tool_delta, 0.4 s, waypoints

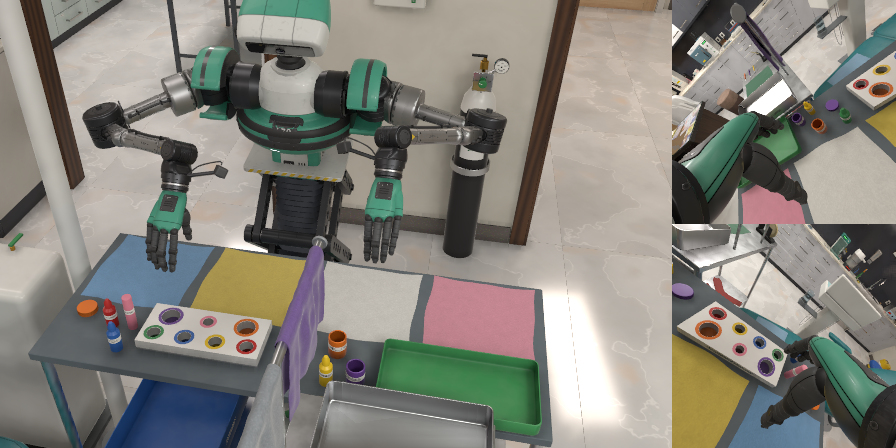R -347 949 1192, 0 100 0, -19 0 -98, 96, tips 15 -10 124, 21 104 125, 4 105 125, -12 104 122, -28 103 103. L 90 879 1147, 0 100 0, 20 0 98, 96, tips 15 11 124, 21 -104 125, 4 -105 125, -12 -105 122, -28 -103 103. Base. Camera 1115, 0 59 81, 100 -1 0

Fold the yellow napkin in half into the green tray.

R509475512500500500488t500509501i500492500m500493500r500491500l500494504 L550512517500500500490t500492501i500508500m500507500r500507500l500503502 B500500500
